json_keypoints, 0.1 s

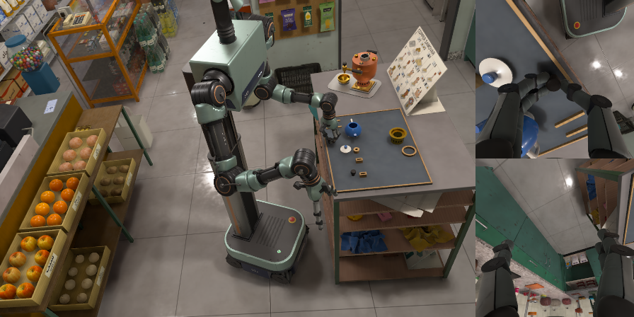R 520 -350 1143, 29 0 -96, 0 100 0, 126, tips 0 -75 146, 12 74 147, -12 74 147. L 361 244 897, -1 0 -100, -96 29 1, 14, tips 0 16 145, 12 -16 146, -12 -15 146. Base. Camera 768 -1124 2268, -42 57 -70, 89 42 -19
{"right": {"points": [484.7, -350.2, 1257.5, 519.9, -423.0, 1142.7, 519.9, -276.9, 1142.9], "thumb": [0.0, -74.9, 145.6], "index": [11.5, 73.7, 146.7], "middle": [-11.5, 73.7, 146.7]}, "left": {"points": [361.7, 243.2, 1016.6, 344.6, 248.5, 896.7, 377.6, 238.6, 896.5], "thumb": [0.0, 16.1, 145.1], "index": [11.5, -16.0, 146.4], "middle": [-11.5, -14.7, 146.1]}, "base": [0.0, 0.0, 0.000]}

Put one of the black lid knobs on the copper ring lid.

{"right": {"points": [484.9, -350.1, 1257.5, 520.0, -423.1, 1142.7, 520.0, -277.0, 1142.8], "index": [11.5, 73.6, 146.8], "middle": [-11.5, 73.6, 146.8]}, "left": {"points": [362.3, 245.5, 1033.9, 351.9, 248.5, 914.0, 371.2, 243.2, 913.8], "thumb": [0.0, 7.0, 141.6], "index": [11.5, -8.2, 143.7], "middle": [-11.5, -8.1, 143.5]}, "base": [0.2, 0.0, 0.000]}
